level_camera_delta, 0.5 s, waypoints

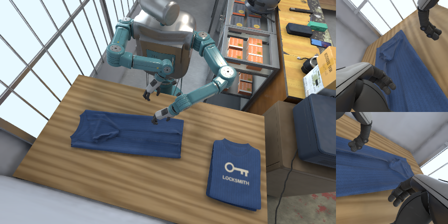R -58 927 630, 0 100 0, -84 0 -54, 50, tips 15 15 124, 21 79 125, 4 79 126. L 1 927 460, 0 100 0, 98 0 19, 49, tips 15 -15 124, 21 -79 125, 4 -79 125. Base. Camera 1045, 4 87 49, 100 -4 0

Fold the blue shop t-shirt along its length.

R507501502500500500500t500500500i500500500m500500500 L498501501500502500500t500500500i500500500m500500500 B500500500
